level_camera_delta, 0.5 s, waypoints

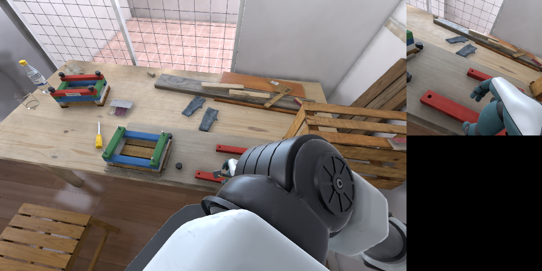R 88 705 309, -31 95 7, 21 -1 98, 49, tips 14 15 124, 23 78 126, 7 79 125, -10 40 66, -22 39 60. Base. Head -51 54. Camera 793, 0 81 59, 100 0 0

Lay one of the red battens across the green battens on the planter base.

R500512500500500500492t501508499i500496500m500496500r500500499l500501499 B501500500
